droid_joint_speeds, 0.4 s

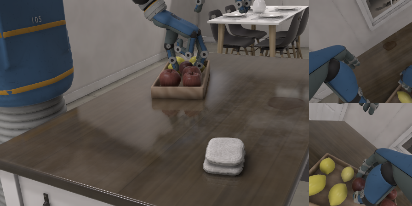R joints 121 -12 38 84 82 31 -87, 742 154 66, 3 0 -100, 97 24 3, 47, tips 27 37 198, 42 110 200, 11 110 199, -19 69 90. L joints 134 36 39 90 97 43 -132, 813 325 261, 0 0 -100, -100 0 0, 154, tips 27 17 196, 37 -167 198, 7 -168 200, -22 -169 194. Torso joints 330. Camera 1364 -1111 429, -49 80 -34, 86 50 -6

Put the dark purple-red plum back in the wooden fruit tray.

[-0.02, -0.01, -0.01, -0.01, -0.03, 0.00, 0.03, 0.79, 0.000, 0.000, 0.000, 0.000, 0.000, 0.000, 0.000, 0.000, 0.000, 0.000, 0.000, 0.000, 0.00, 0.00, 0.00, 0.00, 0.00, 0.00, 0.00, 0.00, 0.000, 0.000, 0.000, 0.000, 0.000, 0.000, 0.000, 0.000, 0.000, 0.000, 0.000, 0.000, 0.000]
